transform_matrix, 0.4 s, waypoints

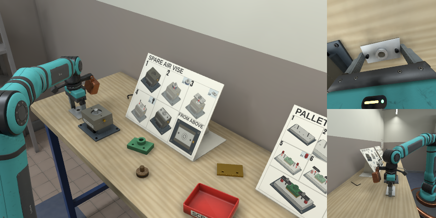R 569 425 895, 0 0 -100, 10 99 0, 99. Camera -73 -764 1678, 61 60 -52, 69 -72 -3
matrix: -0.995 0.101 -0.002 0.569 0.101 0.995 0.001 0.425 0.002 0.001 -1.000 0.895; gripper: 0.099

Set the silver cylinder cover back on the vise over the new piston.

matrix: -0.995 0.101 -0.003 0.569 0.101 0.995 -0.001 0.425 0.003 -0.001 -1.000 0.927; gripper: 0.089
